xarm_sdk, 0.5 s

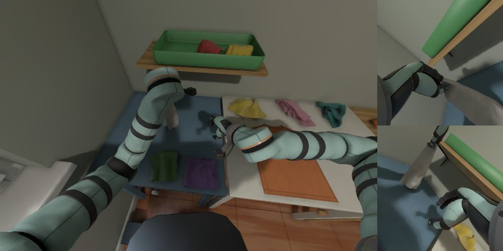R 452 -115 908, 29 15 -95, 93 21 32, 35, tips 13 15 104, 18 63 105, 3 64 105. L 574 75 1010, 40 13 -91, -86 -31 -42, 0, tips 14 -35 103, 19 -47 105, 4 -46 104. Base. Head -3 41. Camera 178 -5 1301, 61 -4 -79, -5 -100 1
right.set_servo_cartesian([452.1, -114.8, 907.6, 161.6, -4.7, 104.3])
right.set_gripper_position(372)
right.move_thumb(12.8, 15.4, 104.3)
right.move_index(17.6, 63.1, 105.4)
right.move_middle(3.5, 63.5, 105.1)
left.set_servo_cartesian([574.3, 75.5, 1009.8, -155.4, -0.4, -70.6])
left.set_gripper_position(0)
left.move_thumb(13.9, -35.1, 103.3)
left.move_index(18.7, -47.2, 104.8)
left.move_middle(4.1, -46.3, 104.3)
base.move(0.0, 0.0, 0.0)
head.move(-2.8, 41.2)

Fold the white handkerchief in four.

right.set_servo_cartesian([452.5, -114.8, 942.2, 161.5, -4.8, 104.3])
right.move_thumb(12.3, 15.1, 103.8)
right.move_index(17.6, 63.6, 105.1)
right.move_middle(3.5, 63.3, 105.3)
left.set_servo_cartesian([575.0, 76.1, 1043.3, -155.8, -0.1, -70.5])
left.set_gripper_position(2)
left.move_thumb(14.3, -49.2, 97.2)
left.move_index(17.4, -37.4, 100.8)
left.move_middle(3.4, -43.2, 103.1)
